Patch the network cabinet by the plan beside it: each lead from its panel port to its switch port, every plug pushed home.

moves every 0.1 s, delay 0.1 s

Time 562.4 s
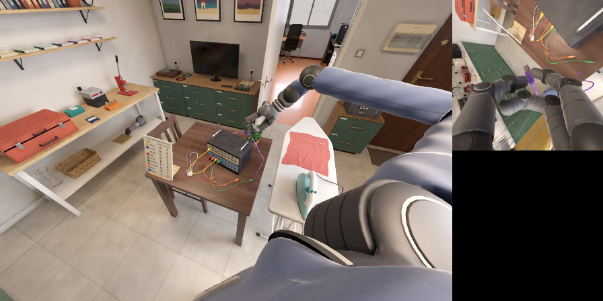C543 R523628415436577498576564514000t500490666i515514676m485475619e660556344

R477528485500499495500
R477527487500499495500
R475527488500498496500
R474528490500498496500
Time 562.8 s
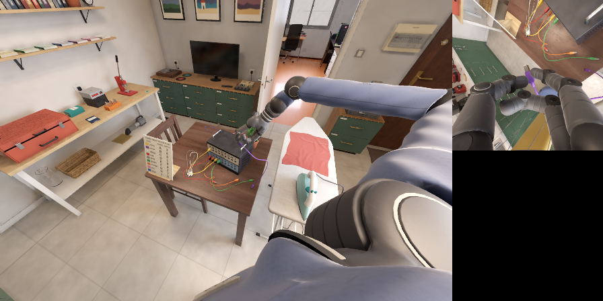C543 R514640410441581496580559516000t500490666i515514676m485475619e654554353

R473527492500498495500e477492528
R473527493501497495500e473491529
R473526494501497495500
R473527493500498495500
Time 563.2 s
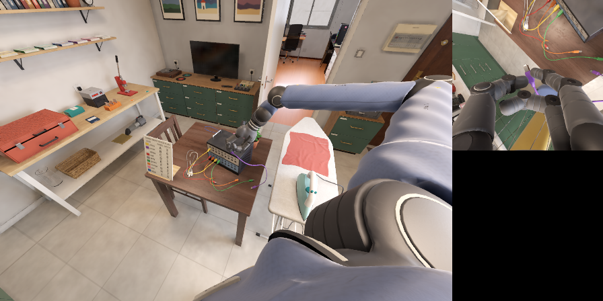C543 R503653407448585493583553519000t500490666i515514676m485475619e642551366

R473527494501498496500
R473527496502497496500
R474528497502496497500
R473527499503496497500e467503525
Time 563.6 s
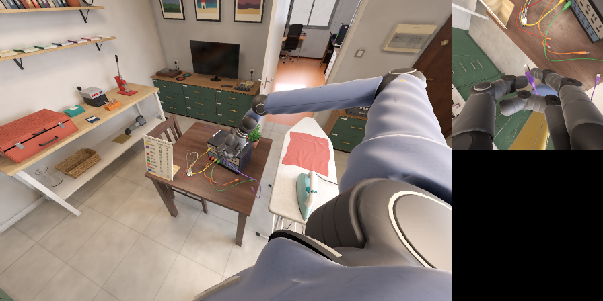C543 R492666406453588492585547524000t500490666i515514676m485475619e628551378

R474528500503497497500e466503524
R474528501503497497500e465505523
R474528500503496498500e466509520
R474528501504496498500e466510520
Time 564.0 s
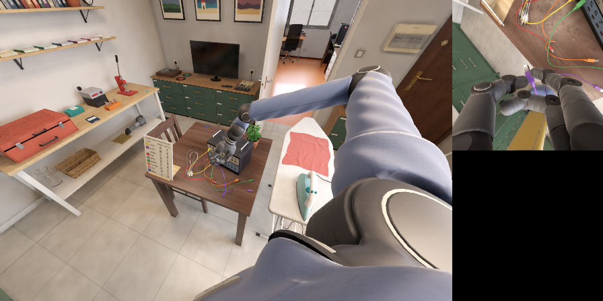C543 R481679407457590493585543530000t500490666i515514676m485475619e613553388

R474528501504496498500e464510519
R475528502504497498500e464511517
R475528502504497498500
R475528503504496498500
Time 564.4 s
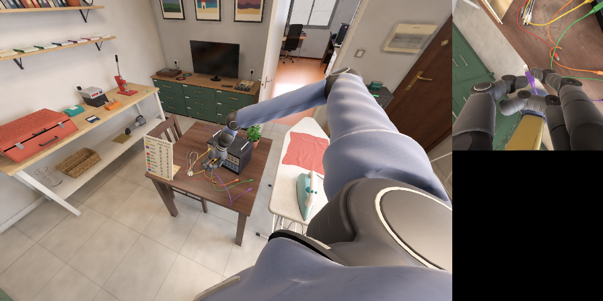C543 R470692408461592495585538537000t500490666i515514676m485475619e597558396

R475529504504496498500
R475528505504496498500
R476528505504496498500
R476528504504496498500e460513510
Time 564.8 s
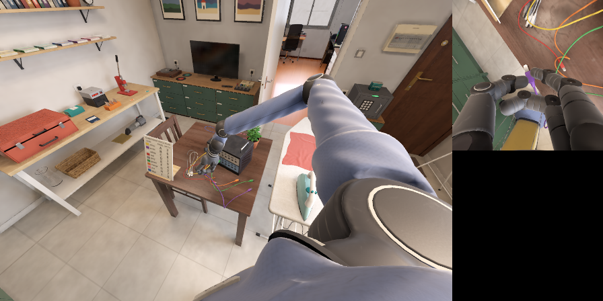C543 R460705411464593497583534544000t500490666i515514676m485475619e581564401

R475528504504495497500e458513509
R475528505504495497500
R475528505504497498500
R475528505503498499500
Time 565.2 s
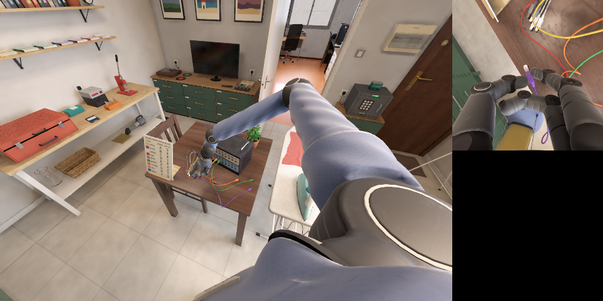C543 R450717413468595499581528551000t500490666i515514676m485475619e565570404

R474527504503498499500
R473527505503498499500
R474527504504499499500
R474526504503499499500
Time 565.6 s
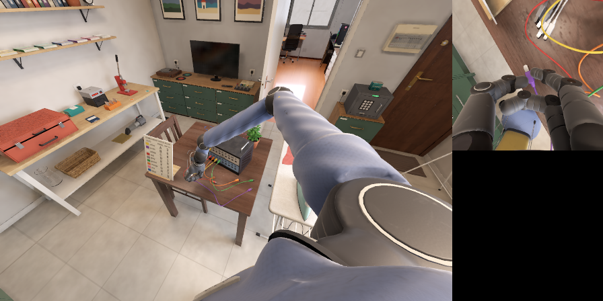C543 R439730416469595501580525554000t500490666i515514676m485475619e550578404

R477524504503499499500
R481520505
R488514503
R493506501501501500500
